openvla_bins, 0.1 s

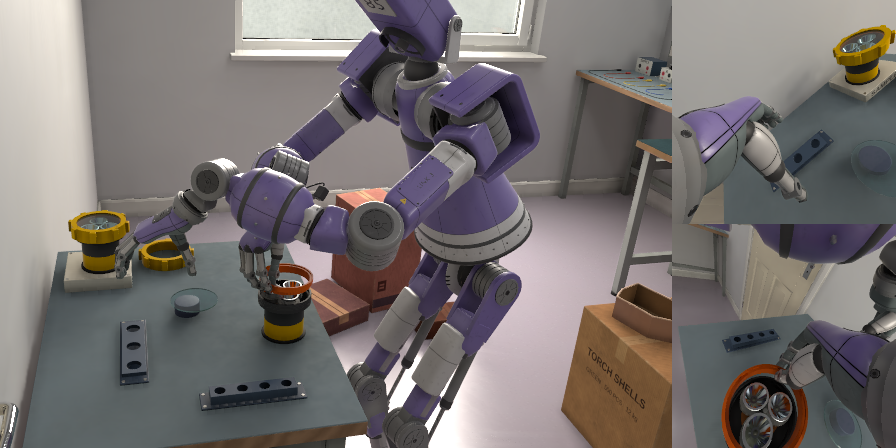R -128 113 1378, 7 96 25, -58 25 -78, 0, tips 16 40 124, 21 55 125, 4 54 125, -12 48 121. L -330 84 1340, -9 89 44, 99 6 9, 96, tips 15 15 121, 21 -108 123, 4 -109 124, -13 -109 120. Base. Camera 794, 6 -91 -40

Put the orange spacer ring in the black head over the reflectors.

128 128 128 127 127 129 0 128 128 128 128 128 128 128 128 128 128 128 128 128 128 128 128 128 128 255 128 128 128 128 128 128 128 128 128 128 128 128 128 128 128
